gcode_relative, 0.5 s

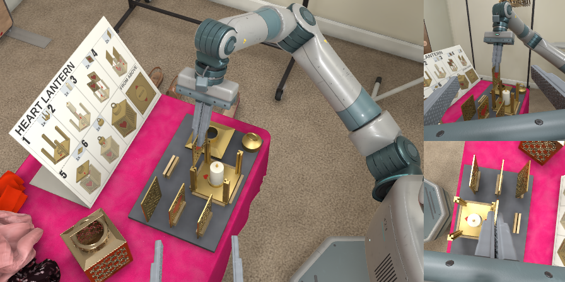R 578 -227 207, 15 34 -93, 92 -40 0, 2. L 576 84 316, 1 -100 -7, -99 -2 10, 128. Base. Camera 556 413 1150, -1 -56 -83, -100 1 1

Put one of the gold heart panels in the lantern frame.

T1 G91 G1 X0.2 Y0.4 Z-69.1 A0.0 B0.0 C0.0 S0.0
